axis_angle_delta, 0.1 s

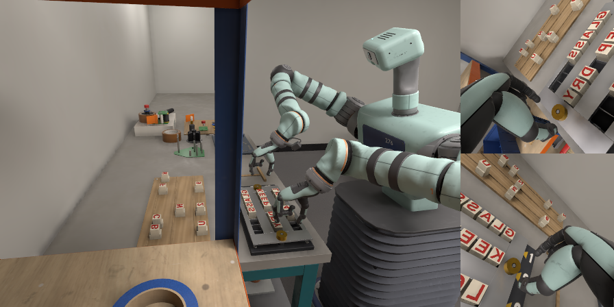R 510 -87 83, 1 0 -100, 98 -22 0, 26, tips 12 13 104, 12 67 105, 6 37 59. L 511 179 84, 0 0 -100, -98 20 0, 26, tips 13 -13 104, 13 -67 105, 5 -36 60. Base. Camera 744 680 470, -15 -92 -37, -99 16 2

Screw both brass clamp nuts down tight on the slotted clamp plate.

right position: -2.3 -1.8 3.0; rotation: -0.02 0.29 -0.96 1.0; gripper: 2.6; thumb: 0.0 0.0 0.0; index: 0.0 0.0 0.0; middle: 0.0 0.0 0.3
left position: -2.3 2.0 3.0; rotation: -0.07 0.27 -0.96 1.1; gripper: 2.6; thumb: 0.0 0.1 0.0; index: 0.0 0.1 0.0; middle: 0.0 0.0 0.1
base: 0.0 0.0 0.0
